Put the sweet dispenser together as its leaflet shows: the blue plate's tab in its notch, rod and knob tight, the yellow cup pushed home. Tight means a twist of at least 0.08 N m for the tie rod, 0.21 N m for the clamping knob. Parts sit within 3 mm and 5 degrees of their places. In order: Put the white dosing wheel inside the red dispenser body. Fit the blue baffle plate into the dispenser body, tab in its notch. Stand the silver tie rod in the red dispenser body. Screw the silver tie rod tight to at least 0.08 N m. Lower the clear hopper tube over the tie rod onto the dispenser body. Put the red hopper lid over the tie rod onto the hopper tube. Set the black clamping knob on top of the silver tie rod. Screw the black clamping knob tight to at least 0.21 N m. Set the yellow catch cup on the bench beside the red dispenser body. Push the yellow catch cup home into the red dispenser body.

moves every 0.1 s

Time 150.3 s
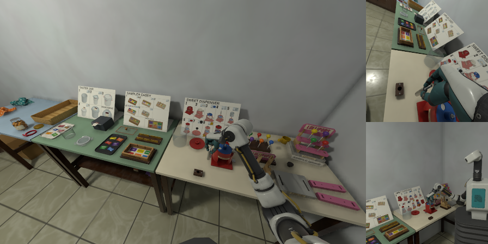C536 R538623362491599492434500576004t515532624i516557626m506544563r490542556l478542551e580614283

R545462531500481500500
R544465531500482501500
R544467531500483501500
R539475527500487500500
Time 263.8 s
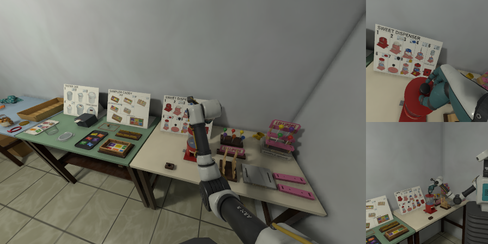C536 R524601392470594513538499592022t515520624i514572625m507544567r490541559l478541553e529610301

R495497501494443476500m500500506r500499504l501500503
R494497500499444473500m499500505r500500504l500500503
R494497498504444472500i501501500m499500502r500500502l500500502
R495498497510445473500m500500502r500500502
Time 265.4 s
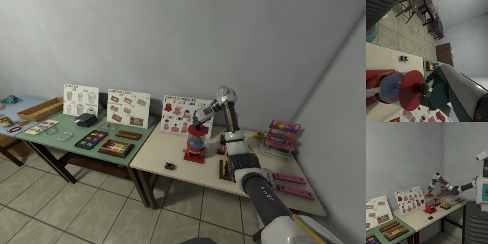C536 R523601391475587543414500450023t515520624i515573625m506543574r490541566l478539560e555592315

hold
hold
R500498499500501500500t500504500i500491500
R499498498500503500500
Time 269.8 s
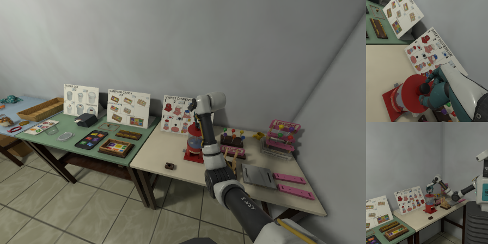C536 R523601392499600501469499595022t515521624i515573626m506543574r490540565l478539559e535603308

R497499495514445476500l501500500
R498499494518444481500
R500500494520443486500
R502500494519442492500
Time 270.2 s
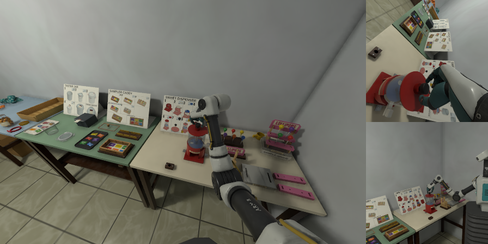C536 R523601391514593535407500538023t515521624i515573626m506543574r490540566l479539560e541605307

R504500495516442496500
R505500497510443499500
R504499500505446501500
R503498501501454501500
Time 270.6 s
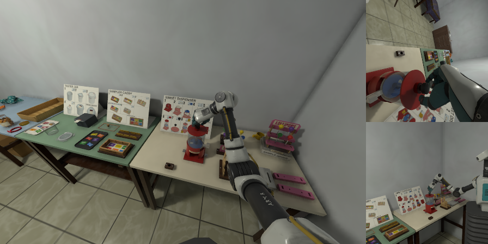C536 R523602391483587546407501464023t515521624i515574626m506543574r490540566l479539560e555598311

R501497500500472501500
hold
R500498497
hold
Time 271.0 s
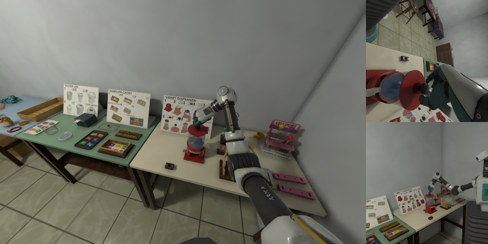C536 R524602391475587542414500449023t515521624i515574626m506543574r490540566l479539560e555592315

hold
hold
R499498499500502500500t500505500i500494500
R498498499501505500500
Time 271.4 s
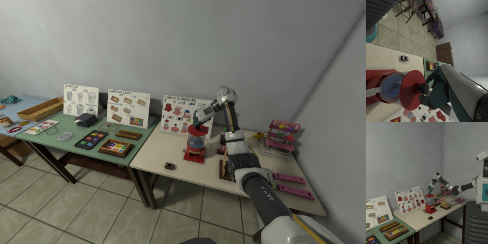C536 R524602391476587543413500451019t515523624i515571626m506543574r490540566l479539560e555592315

R498498498501510500500i500494500
R498499498500517500500t500504500i500499500
R497499498498533500500t500504500
R495498499496549499500t500505499i501491498
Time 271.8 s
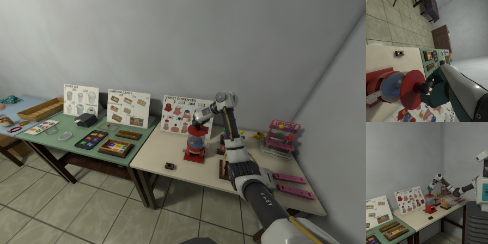C536 R523602391491588547402500482015t515527624i515571626m506543574r490540566l479539560e555598311

R493497500491558500500t502518494i504475492m500500498r500500498l500500498
R494496502487560503500t504530488i506464485m500500497r500500497
R497496503483560508500t504531488m500500497l501500497
R500496503481560512500m500500497r500500497
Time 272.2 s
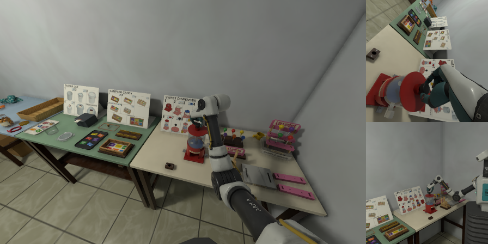C536 R523602391516596524419499559013t514527624i516566625m506543571r490540563l479539557e541605307

R502496503481558518500t505530488i505470487m500500497r500500497l501501497
R504497503484557523500t504527490i504472489m500500497
R505497501489557527500t504524492i504475491m500500497r500500497l500500498
R505498499494557528500t503522493i504477492m500500497l500500498
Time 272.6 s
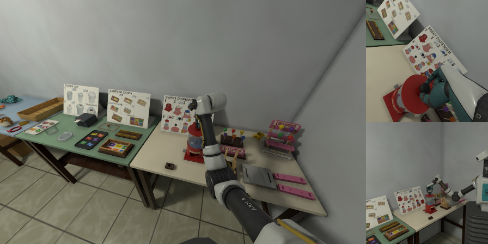C536 R524602392496600500475499597013t515527624i515566625m507543568r490540560l479540554e536604308

R504499497500557527500t503520494i504479493m500500497r500501497l500500498
R503499495504557525500t502519495i503480494m500500497l500501498
R501500494508559522500t502518495i503482494m500501498r500501498
R499500494510561517500m500501498r500501498l500501499
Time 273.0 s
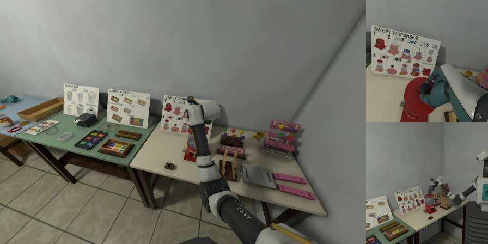C536 R524602391467591524560500580014t515526624i516566625m507544564r490541557l478541552e529610301

R497500494509561509500t502518495i502482495m500501499l500501499
R495499495506559504500t503522493i502479493m500501499r500501499
R494499497501555501500t503523493i503478493r500502499
R495498499497549499500t503522493i504478493
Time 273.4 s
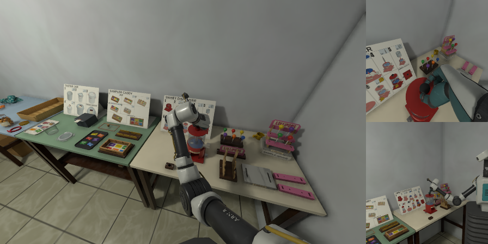C536 R524602391488587547597501524014t515526624i515566625m507545563r490542556l478542551e512607298

R496498500495543499500i503479493
R497498500496528499500t504521494
R499498499
hold
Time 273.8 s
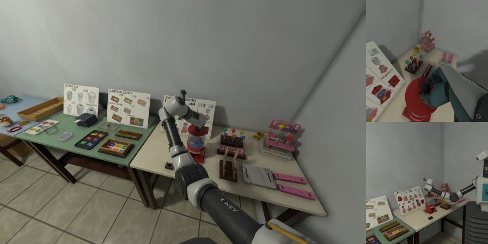C536 R523602391508590544599499483014t514526624i515566625m507545563r490543555l478542551e509596305

Rt504520494i503480494
Rt504519494i503481494
R500498499501494500500t502510498i502490498
R501498498504483500500t499500500i500499500
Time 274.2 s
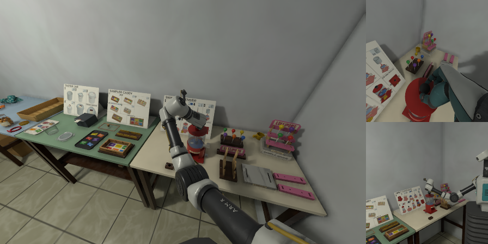C536 R524602391505589545599500489015t515526624i515567626m507545563r490543555l478542551e509597304

R502498498505468501500t500498500i500502500
R504498499504455501500t500496500i500504500
R505498500501447500500t500495500i500505500m500499503r500499502l500499501
R504498501498445497500m500499507r500496504l501497503
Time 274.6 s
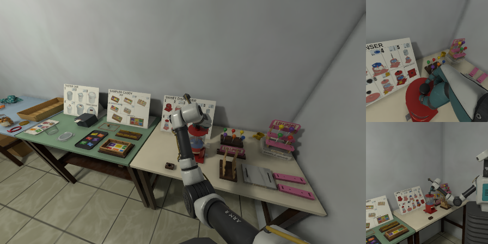C536 R524602392477588542588501548022t515521624i515572626m507544564r490543557l478541552e515609297

R502497503494443494500t500499500m500498507r500499505l501498505
R499497504491442489500m500500506r500499503
R497496503491442483500m500500505r500500506l500500502
R496496502493443478500m500500502l500500502
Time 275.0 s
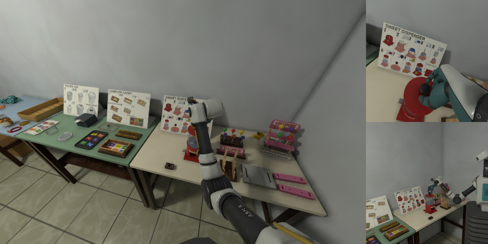C536 R524602392472596509529499596022t515521624i515573626m507543573r490540563l478539556e531609302

R495497501496443474500m500500502r500500504
R494497499501444472500l500500502
R494498497507444472500
R496499495512445475500l500500502
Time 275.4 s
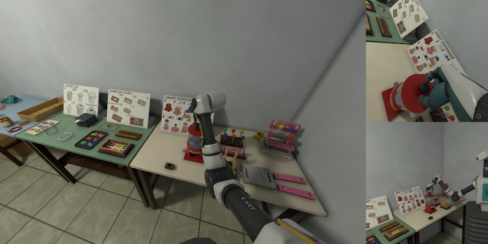C536 R523601392503600502463500593022t515521624i515573626m507543574r490541565l478539558e534603308

R497499495516444478500
R499499494519443483500
R501500494520442488500
R503500494518442493500l501500500
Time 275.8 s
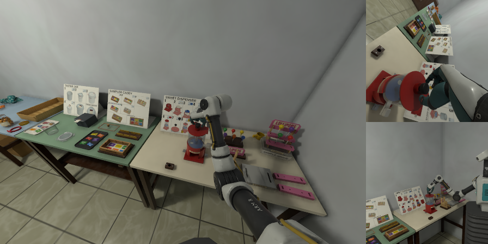C536 R523602391512592538405500530022t515521624i515573626m507543574r490541566l478539559e543605307

R504500496514443497500
R505500498508445500500
R505499500503447501500
R503497500500460502500
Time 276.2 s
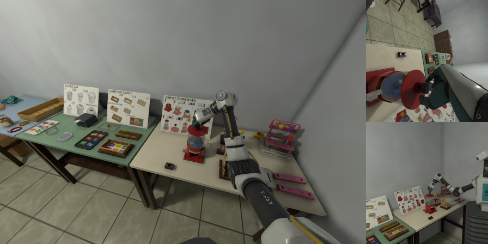C536 R524602391480587545409501459022t515521624i515573626m507543574r490541566l479539559e555597312

R500497499500479501500
hold
hold
hold
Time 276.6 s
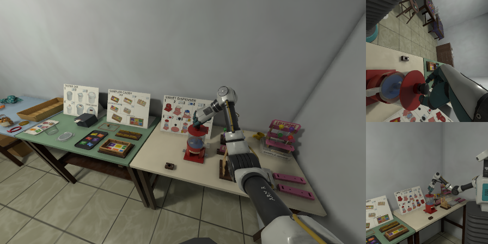C536 R524602391475587542414500449022t515521624i515573626m507543574r490541566l479539559e555592315

hold
Rt500501500i500497500
R499498499500502500500t500505500i500493500
R498498499500505500500t500505500
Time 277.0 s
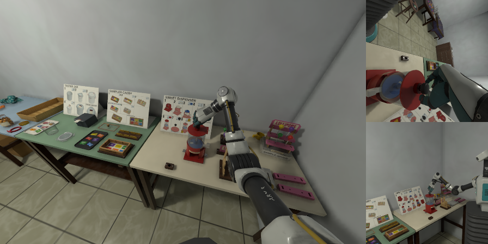C536 R524602391476587543413500451018t515524624i515570626m507543574r490541566l479539559e555592315

R498498498501510501500t500505500i500494500
R498498498501517500500t500504500i500498499
R497498498499533499500t500506499i501491498
R495498499496549499500t502516495i503480494m500500498r500500498l500500498
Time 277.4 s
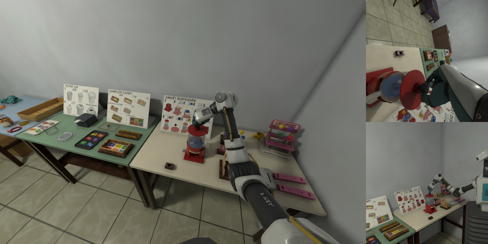C536 R523602391492588547402500482014t514527624i515569626m507543574r490541566l479539559e555599311

R494498500491558501500t503524492i505471490m500500497r500500497
R495497502486561503500t503522492i505473490m500500497l501500497
R497497504482560508500t503523493m500500497r499500497
R500497504480560512500t503522493i502475491m500500497r499500497l501500498
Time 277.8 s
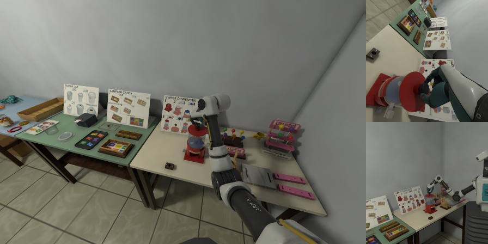C536 R523602392515595529413499550013t514526624i518566625m507544570r490541562l479539556e541605307

R502497503481558518500t505526491i502474490m500500497l500500498
R504498502483558522500i502474491m500500497r500500497l500500498
R505498500489557526500t505524492i502476491m500500497l500500498
R505499498494557528500
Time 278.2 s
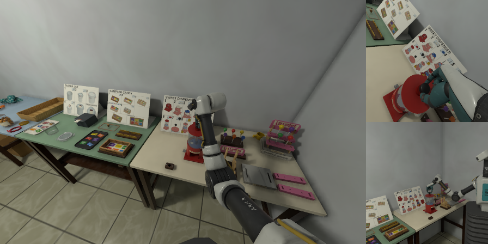C536 R524602392496600500475499597013t515527624i516567626m507544566r490540559l479539554e535604308

R505499497500557528500t504521493i503476492m500500497r500501498l500501498
R504500496504557526500t503519494i503478493m500501498r500501498
R501500494508559521500t502518495i503480494m500501498
R499500493510560516500t502518495i503482494r500501499l500501499
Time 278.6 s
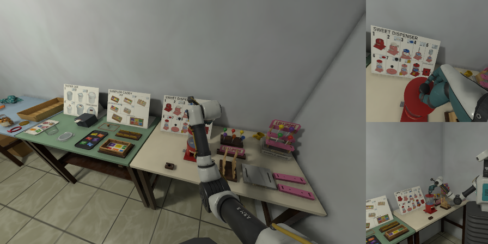C536 R524602392467592520551500586014t516526624i515566625m507544563r490541557l478540552e529611301

R497500494509561509500i503483495
R495500495506559504500t502517495r500501499l500501499
R494499497501554501500t501519495i502482495r499501499
R495498500497549500500t502520494i503481494
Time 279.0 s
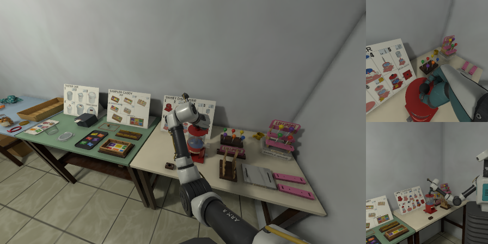C536 R524602391492587548599501516014t516526624i515566626m507545563r490542556l478541551e512607298

R496498501494543499500t502521494i503480493
R497498500496528499500t503520495i503481494r500501500
Rt503519495
hold
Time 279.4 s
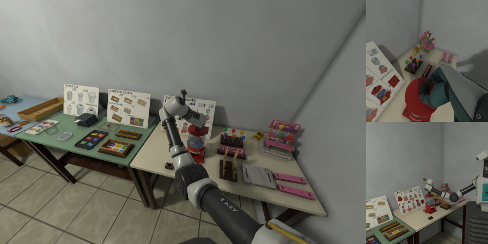C536 R524602391508590544599500483014t515526624i515566626m507545563r490543556l478541551e509596305

hold
R501498499502488500500t502514496i502486496
R502498499504475500500t501505499i501495499
R503498498505460501500t500499500i500501500
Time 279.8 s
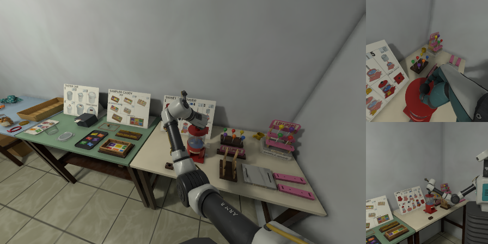C536 R524602391501589546600500498015t515525624i515566626m507545563r490543556l478541551e510601302

R504498499503450501500t500497500i500503500
R504498501500445499500t500495500i500505500
R503497502496444496500t499495500i500506500m500499505r500498503l500499504
R501497503493444491500t500498500i500504500m500498507r500499503l500499503
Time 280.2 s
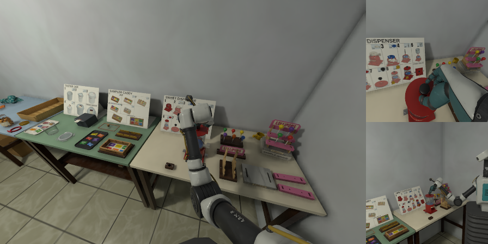C536 R524602392469590531571500571023t515520624i515573626m507544566r490542558l478541553e521611298

R499497503491442486500m500498507r500498506l501498506
R497497503491442480500t500501500m499500506r500499504l501500503
R495496502494443476500m499501504l500500503
R494497500499444473500m500500502r500500502l500500502
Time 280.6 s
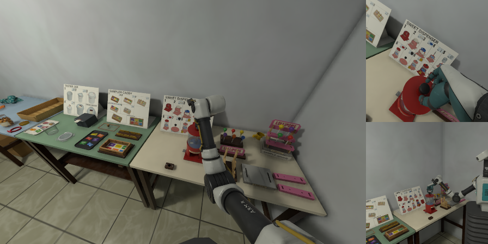C536 R523602392484599501500499600023t515520624i515574626m506543573r490541562l478540557e534606306

R494497498504444472500i500499500m500501502r500500502
R495498496510444473500r500500502
R496499495514444475500r500500502l501500501
R499500494518443480500
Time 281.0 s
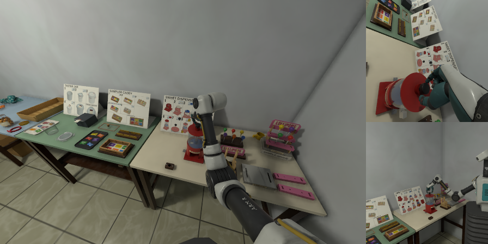C536 R523602391515598515431500572023t515521624i515573626m506544574r490541565l478540559e536604308

R500500494520443485500
R503500494519442491500
R503500495516442496500
R505500497511443499500r500499501
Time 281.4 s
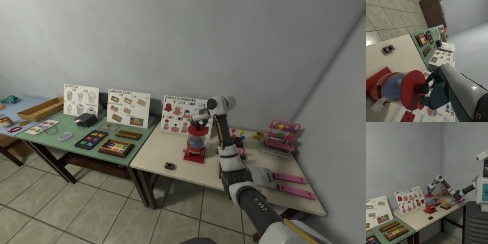C536 R523602391505589544401500511023t515521624i515573626m506544574r490541565l479540559e550605307

R504499499505446501500
R504498500501453501500
R501497500500470501500
R500497499500487501500
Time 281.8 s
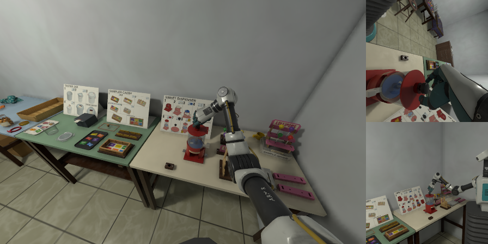C536 R523602391476587543412500452023t515521624i515573626m506544574r490540566l479540559e555593314

hold
hold
hold
hold
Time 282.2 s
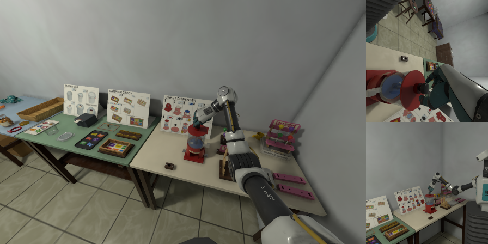C536 R524602391475587542414499449023t515521624i515573626m506544574r490540566l479540559e555592315

R499499499501502500500t500505500i500494500
R498498498501505500500
R498498497501510500500t500505500i500493500
R498498497500517500500t500504500i500499499
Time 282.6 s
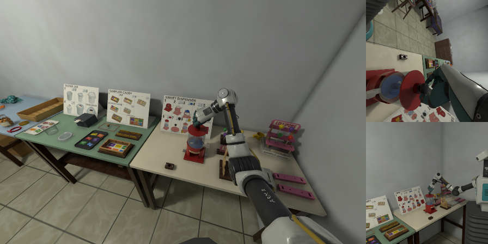C536 R523602391479587545409500458016t515525625i515569626m506544574r490540566l479540559e556594314

R497499498498533499500t500500499i500497499
R495499499496549499500t501512497i502485496m500500499r500501498l500500499
R494498500491558500500t502523493i504472491m500500497r500500497l500500497
R495497502486561503500t504536485i507461482r500500497
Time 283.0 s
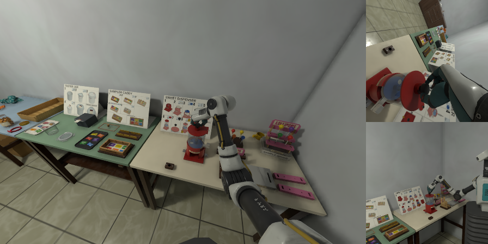C536 R523602391508591541402499521013t514527624i515567625m506544572r490540564l479540557e550604308

R498496504482561507500t505538483i507461481m500500497r500500497l501500498
R500496505481560512500t505536484i507464483m500500497r500500497l501501498
R503497504482558518500t505533487i506466485m500500497r500500497l501501498
R504497503484557523500t504529489i505469487m500500497r500500497l500500498
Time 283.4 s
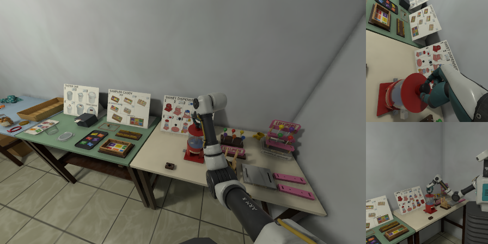C536 R523602392512599510440499580013t515528624i515567625m506544569r490540561l479540555e536604308

R506498501488557526500t503525491i504473490m500500497r500500497l500500498
R507499499493557528500t502521493i504477492m500500497l500500498
R506499496500558528500t501518495i503480494m500500497r500501498l500501498
R505500495504558526500t501516496i503482495m500500497r500501498
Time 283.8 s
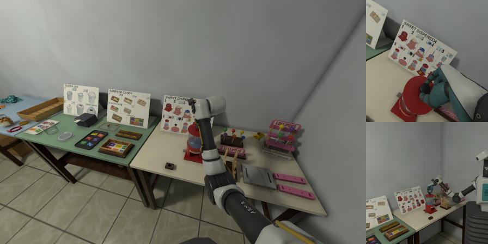C536 R524602392474596507524499597014t516527624i515567625m506544565r490540558l478541552e535607305

R502500493508559521500t500515496i503483495l500501499
R500501493510561516500m500501498r500501499l500501499
R498500493509561509500t500517495
R496500494505559504500t501521494i502481494r499502499
